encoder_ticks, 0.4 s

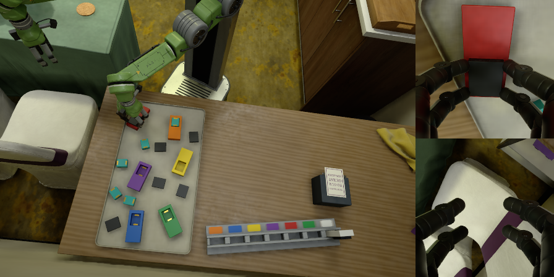R joints 15 32 55 21 53 -139 -18, 625 -346 196, 0 0 -100, 56 83 0, 42, tips 18 -29 147, 18 29 147, -18 29 147, -18 -29 147. L joints -19 41 24 25 34 -107 -34, 636 8 38, 1 0 -100, -5 100 0, 35, tips 19 27 146, 18 -24 145, -18 -25 146, -18 26 146. Torso joints 734. Base. Camera 947 408 981, -37 -9 -92, -45 89 10
2222,2415,2676,2290,2655,468,1846,42,18,-29,147,18,29,147,-18,29,147,-18,-29,147,1833,2512,2315,2330,2433,832,1656,35,19,27,146,18,-24,145,-18,-25,146,-18,26,146,734,0,0,2048

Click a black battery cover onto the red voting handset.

2222,2414,2677,2290,2656,467,1846,42,18,-29,147,18,30,147,-18,30,147,-18,-30,147,1833,2497,2340,2335,2444,811,1666,20,19,19,144,18,-14,142,-18,-14,142,-18,15,143,734,0,0,2048
